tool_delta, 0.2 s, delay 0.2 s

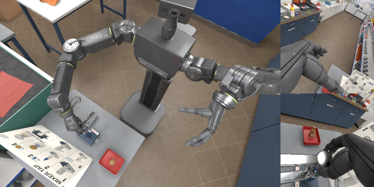R -229 846 232, 20 98 8, 35 0 -94, 36, tips 13 15 104, 21 63 105, 5 64 105, -8 36 47, -18 35 42. L 180 420 126, -84 54 -4, -18 -21 96, 81, tips 13 10 103, 18 -89 104, 3 -89 105, -11 -90 102, -24 -88 86. Base. Camera 1049, 10 88 47, 99 -11 0

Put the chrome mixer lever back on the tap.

R499500505500500499485t503530491i497485496m500485495r500499501l500500500 L500501500500500500500 B500500500
